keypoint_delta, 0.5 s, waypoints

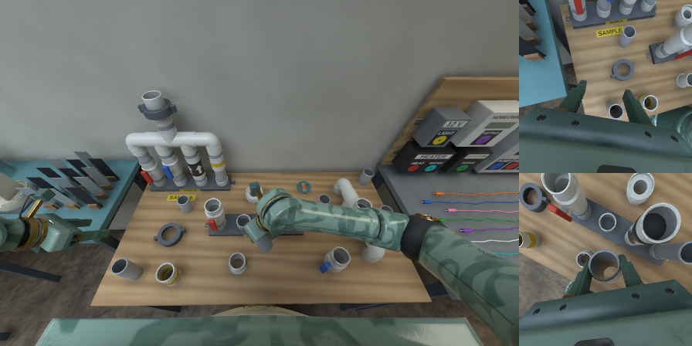R -6 533 234, -22 94 25, 76 0 65, 47. L -473 507 219, 21 87 46, 91 0 -42, 66. Base. Head 0 50. Camera 1456, 0 77 64, 100 0 0

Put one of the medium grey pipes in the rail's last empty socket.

R423523539540449645546449563 L500500500 B500500500
